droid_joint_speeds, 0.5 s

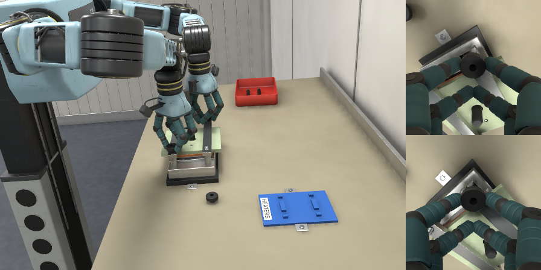R joints 98 44 -112 133 83 -74 -50, 323 -115 98, 0 0 -100, -76 65 0, 22, tips 18 -19 130, 19 19 131, -19 6 126, -19 -6 126. L joints 74 26 -87 110 -105 91 54, 385 32 97, 0 0 -100, 87 -49 0, 22, tips 19 18 131, 19 -20 131, -19 -6 126, -19 6 126. Torso joints 780. Base. Camera 459 -1001 530, -7 90 -42, 99 4 -9

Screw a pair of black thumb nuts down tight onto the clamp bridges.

[-0.05, 0.18, 0.04, 0.05, -0.04, -0.05, 2.12, 0.94, 0.000, 0.000, 0.000, 0.000, 0.000, 0.000, 0.000, 0.000, 0.000, 0.000, 0.000, 0.000, 0.13, 0.14, -0.13, 0.13, 0.07, -0.10, -2.19, 0.94, 0.000, 0.000, 0.000, 0.000, 0.000, 0.000, 0.000, 0.000, 0.000, 0.000, 0.000, 0.000, -0.001, 0.000, 0.000, 0.000]
